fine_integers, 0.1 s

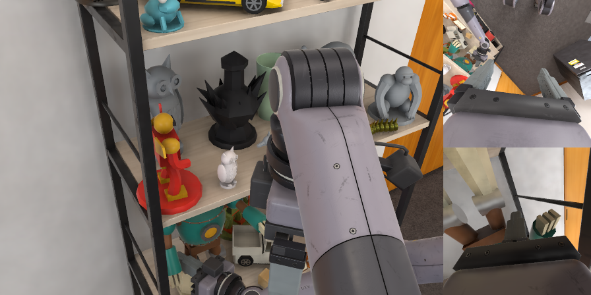R 662 -342 152, 93 -36 -6, 37 92 13, 0. L 401 -51 586, 0 0 -100, 0 100 0, 94. Camera 385 272 968, 22 -77 -60, -96 -28 0
66199,-34162,15193,4029,15872,-1875,0,40071,-5133,58606,-35,31409,-13,9400

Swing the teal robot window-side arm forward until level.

66871,-33711,15533,3264,16056,-1184,0,40056,-5142,58612,-34,31412,-13,9400
